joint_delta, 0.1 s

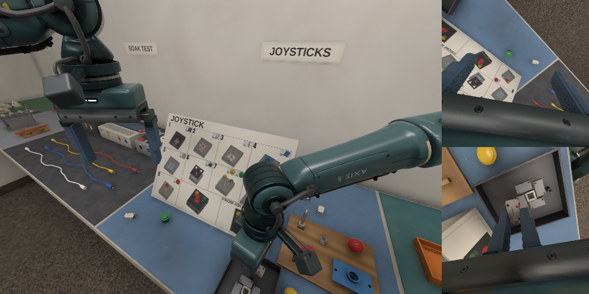R joints 108 27 -109 127 -82 72 -135, 308 -69 80, -1 -1 -100, -78 63 1, 16. L joints 132 44 -102 107 -56 99 -117, 379 175 299, 0 0 -100, 0 100 0, 110. Torso joints 343. Base. Camera 120 0 472, 86 0 -51, 0 -100 0

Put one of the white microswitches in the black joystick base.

R476462500478480490442497 B500500500
